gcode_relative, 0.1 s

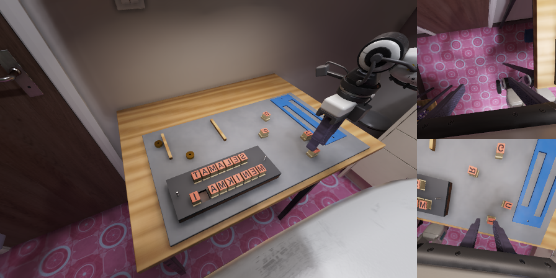R 308 -476 78, 0 1 -100, 8 -100 -1, 38. L 350 330 140, 0 0 -100, 1 -100 0, 128. Base. Head -25 47. Camera 142 -34 459, 62 -29 -73, -42 -91 0

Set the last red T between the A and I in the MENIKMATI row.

T1 G91 G1 X-0.2 Y-4.2 Z-0.3 A0.1 B0.2 C-1.4 S38.0
